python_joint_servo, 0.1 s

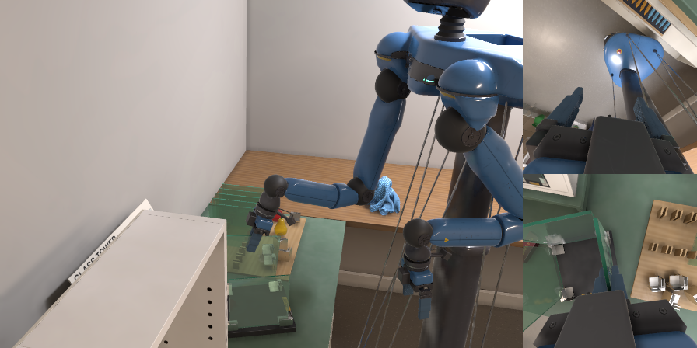R joints -15 7 101 -4 -90 13, 538 -110 182, 34 1 -94, 3 -100 0, 9. L joints 1 -50 143 0 -100 -1, 119 216 177, -12 0 -99, 0 -100 0, 94. Torso joints 845. Base. Camera 708 1297 1060, -13 -91 -40, -99 13 2
right.servo_j([-0.263, 0.130, 1.771, -0.077, -1.567, 0.225])
right.gripper.move(0.009)
left.servo_j([0.014, -0.877, 2.502, 0.000, -1.743, -0.009])
left.gripper.move(0.094)
torso.move(0.845)
base.move(0.000, 0.000, 0.000)

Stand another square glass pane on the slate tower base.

right.servo_j([-0.266, 0.124, 1.766, -0.081, -1.555, 0.226])
right.gripper.move(0.000)
left.servo_j([0.014, -0.878, 2.502, 0.000, -1.742, -0.009])
